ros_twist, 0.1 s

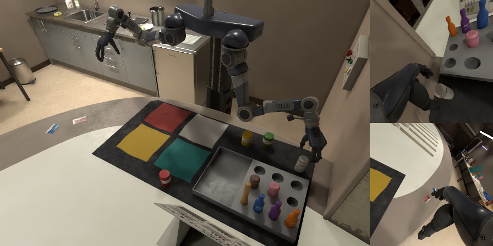R 419 -420 390, 0 0 -100, 100 0 0, 96, tips 15 -12 123, 21 106 124, 4 106 125, -13 107 122, -28 104 102. L 121 694 127, 1 0 -100, -57 -82 -1, 73, tips 15 -3 125, 24 -90 126, 6 -91 125, -10 -40 66, -22 -39 60. Base. Camera 1011 797 989, -51 -53 -67, -69 72 -4

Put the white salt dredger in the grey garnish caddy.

right_twist: {linear: {x: 0.000, y: 0.000, z: 0.000}, angular: {x: 0.00, y: 0.00, z: 0.00}}
right_gripper: {position: 0.096}
right_thumb: {thumb_x: 0.000, thumb_y: 0.000, thumb_z: 0.000}
right_index: {index_x: 0.000, index_y: 0.000, index_z: 0.000}
right_middle: {middle_x: 0.000, middle_y: 0.000, middle_z: 0.000}
right_ring: {ring_x: 0.000, ring_y: 0.000, ring_z: 0.000}
right_little: {little_x: 0.000, little_y: 0.000, little_z: 0.000}
left_twist: {linear: {x: 0.001, y: -0.001, z: -0.059}, angular: {x: 0.00, y: 0.00, z: 0.00}}
left_gripper: {position: 0.073}
left_thumb: {thumb_x: 0.000, thumb_y: 0.000, thumb_z: 0.000}
left_index: {index_x: 0.000, index_y: 0.000, index_z: 0.000}
left_middle: {middle_x: 0.000, middle_y: 0.000, middle_z: 0.000}
left_ring: {ring_x: 0.000, ring_y: 0.000, ring_z: 0.000}
left_little: {little_x: 0.000, little_y: 0.000, little_z: 0.000}
cmd_vel: {linear: {x: 0.000, y: 0.000}, angular: {z: 0.00}}
